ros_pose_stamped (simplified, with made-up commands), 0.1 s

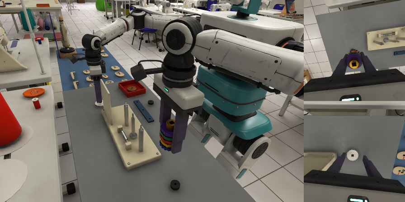R 542 -316 47, 0 1 -100, -14 -99 -1, 70. L 464 211 190, 0 1 -100, 0 -100 -1, 50. Base. Camera 673 502 532, -39 -75 -54, -90 44 4
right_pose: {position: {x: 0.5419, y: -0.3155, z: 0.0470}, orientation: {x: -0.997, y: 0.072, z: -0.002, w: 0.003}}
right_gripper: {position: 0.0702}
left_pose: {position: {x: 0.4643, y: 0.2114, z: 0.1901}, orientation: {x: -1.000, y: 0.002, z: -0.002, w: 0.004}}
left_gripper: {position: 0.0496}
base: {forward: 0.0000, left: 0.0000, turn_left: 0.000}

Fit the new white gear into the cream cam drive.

right_pose: {position: {x: 0.5389, y: -0.3115, z: 0.0320}, orientation: {x: -0.998, y: 0.055, z: -0.002, w: 0.003}}
left_pose: {position: {x: 0.4643, y: 0.2113, z: 0.1906}, orientation: {x: -1.000, y: 0.002, z: -0.002, w: 0.004}}
left_gripper: {position: 0.0401}
